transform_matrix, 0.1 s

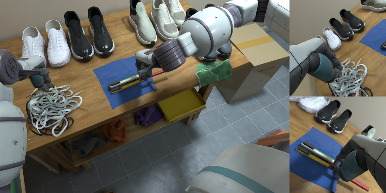R 636 -20 839, 5 -1 -100, 98 -17 5, 6, tips 21 45 153, 29 71 154, 6 71 154. L 734 344 936, -1 1 -100, -91 42 1, 0, tips 21 -51 152, 30 -66 155, 6 -66 154. Base. Camera 196 320 1495, 44 -35 -83, -60 -80 1
right matrix: 0.168 0.985 0.049 0.636 0.986 -0.168 -0.011 -0.020 -0.003 0.050 -0.999 0.839; gripper: 0.006; thumb: 0.021 0.045 0.153; index: 0.029 0.071 0.154; middle: 0.006 0.071 0.154
left matrix: -0.424 -0.905 -0.010 0.734 -0.906 0.424 0.006 0.344 -0.001 0.011 -1.000 0.936; gripper: 0.000; thumb: 0.021 -0.051 0.152; index: 0.030 -0.066 0.155; middle: 0.006 -0.066 0.154
base: 0.000 0.000 0.000

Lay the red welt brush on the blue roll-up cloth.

right matrix: 0.167 0.984 0.054 0.654 0.986 -0.167 -0.008 0.007 0.001 0.055 -0.999 0.839; gripper: 0.000; thumb: 0.023 0.059 0.148; index: 0.029 0.063 0.151; middle: 0.006 0.066 0.152
left matrix: -0.424 -0.905 -0.009 0.734 -0.905 0.424 0.005 0.344 0.000 0.010 -1.000 0.936; thumb: 0.021 -0.053 0.152; index: 0.030 -0.064 0.154
